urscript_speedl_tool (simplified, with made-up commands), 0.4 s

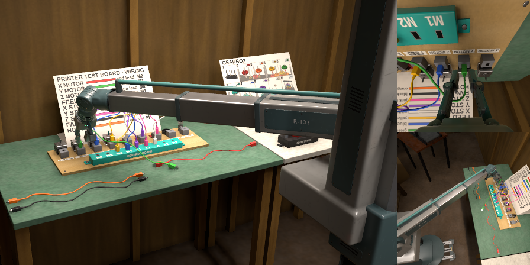R -412 801 1753, -24 87 43, -87 0 -49, 21. Base. Camera 1691, 2 40 92, 100 -4 0

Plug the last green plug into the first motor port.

speedl(in_tool([0.091, -0.001, -0.241, 0.00, 0.00, 0.00]), a=5)
rq_move(191)
set_base([0.000, 0.000, 0.000])
